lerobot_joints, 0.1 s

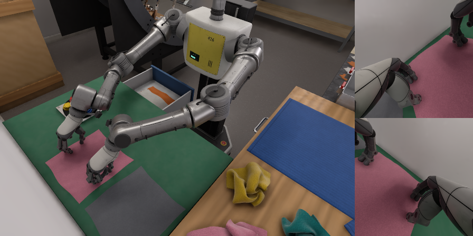R joints 62 21 -44 65 31 -71 44, 847 -104 836, 1 0 -100, 100 3 2, 40, tips 14 23 134, 26 79 135, 7 79 135, -11 43 71. L joints 83 31 -81 47 -109 50 -141, 845 91 836, 1 0 -100, -100 4 -1, 39, tips 14 -23 134, 26 -79 135, 7 -78 135, -11 -43 71. Torso joints 629. Base. Camera 992 555 1593, -55 -44 -71, -67 74 6
{"right_j1.pos": 62.1, "right_j2.pos": 21.2, "right_j3.pos": -44.3, "right_j4.pos": 65.2, "right_j5.pos": 30.9, "right_j6.pos": -71.0, "right_j7.pos": 44.2, "right_grip.pos": 38, "right_thumb_x.pos": 14.0, "right_thumb_y.pos": 22.8, "right_thumb_z.pos": 133.9, "right_index_x.pos": 25.6, "right_index_y.pos": 78.7, "right_index_z.pos": 135.3, "right_middle_x.pos": 7.2, "right_middle_y.pos": 79.1, "right_middle_z.pos": 135.4, "right_ring_x.pos": -10.6, "right_ring_y.pos": 43.4, "right_ring_z.pos": 71.5, "left_j1.pos": 82.9, "left_j2.pos": 31.0, "left_j3.pos": -80.6, "left_j4.pos": 46.7, "left_j5.pos": -108.8, "left_j6.pos": 49.6, "left_j7.pos": -140.9, "left_grip.pos": 38, "left_thumb_x.pos": 14.1, "left_thumb_y.pos": -23.1, "left_thumb_z.pos": 133.9, "left_index_x.pos": 25.9, "left_index_y.pos": -78.8, "left_index_z.pos": 135.3, "left_middle_x.pos": 6.9, "left_middle_y.pos": -78.4, "left_middle_z.pos": 135.3, "left_ring_x.pos": -10.5, "left_ring_y.pos": -43.4, "left_ring_z.pos": 71.0, "t1.pos": 628.6, "forward.pos": 0.0, "left.pos": 0.0, "turn_left.pos": 0.0}

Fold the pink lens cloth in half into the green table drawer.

{"right_j1.pos": 62.3, "right_j2.pos": 20.9, "right_j3.pos": -44.5, "right_j4.pos": 64.2, "right_j5.pos": 30.9, "right_j6.pos": -70.3, "right_j7.pos": 44.0, "right_grip.pos": 21, "right_thumb_x.pos": 15.0, "right_thumb_y.pos": 27.8, "right_thumb_z.pos": 133.9, "right_index_x.pos": 25.6, "right_index_y.pos": 73.7, "right_index_z.pos": 135.3, "right_middle_x.pos": 7.2, "right_middle_y.pos": 74.1, "right_middle_z.pos": 135.4, "right_ring_x.pos": -10.7, "right_ring_y.pos": 43.9, "right_ring_z.pos": 70.9, "left_j1.pos": 82.7, "left_j2.pos": 30.4, "left_j3.pos": -80.5, "left_j4.pos": 45.5, "left_j5.pos": -108.6, "left_j6.pos": 49.2, "left_j7.pos": -141.7, "left_grip.pos": 21, "left_thumb_x.pos": 15.1, "left_thumb_y.pos": -28.1, "left_thumb_z.pos": 133.9, "left_index_x.pos": 25.9, "left_index_y.pos": -73.8, "left_index_z.pos": 135.3, "left_middle_x.pos": 6.9, "left_middle_y.pos": -73.4, "left_middle_z.pos": 135.3, "left_ring_x.pos": -10.6, "left_ring_y.pos": -43.4, "left_ring_z.pos": 71.1, "t1.pos": 628.3, "forward.pos": 0.0, "left.pos": 0.0, "turn_left.pos": 0.0}
